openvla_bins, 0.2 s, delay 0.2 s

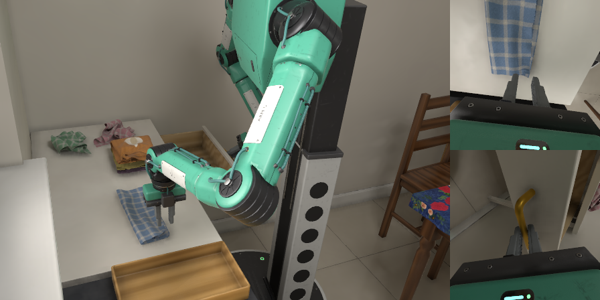R 17 23 1876, -84 45 30, -53 -59 -61, 12. L -173 201 1251, -5 87 49, 92 -14 35, 25. Base. Camera 1633, 7 -87 -49

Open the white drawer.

132 127 129 128 128 128 0 128 128 128 128 128 128 58 128 128 128
